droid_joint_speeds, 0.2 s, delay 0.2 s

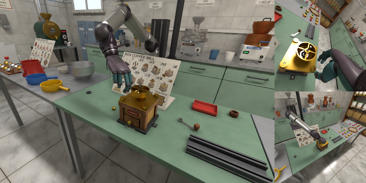R joints 17 55 43 65 -1 51 -65, 667 158 188, 0 -1 -100, 32 95 0, 36, tips 15 21 124, 24 73 125, 6 72 126, -10 40 66, -22 39 60. Torso joints 668. Base. Camera 1068 461 419, -78 -44 -45, -51 86 4

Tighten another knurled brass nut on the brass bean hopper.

[-0.01, 0.11, 0.03, -0.07, -0.02, 0.08, -0.18, 0.62, 0.000, 0.000, 0.000, 0.000, 0.000, 0.000, 0.000, 0.000, 0.000, 0.000, 0.000, 0.000, 0.000, 0.000, 0.000, 0.000, 0.000, 0.000, 0.00]
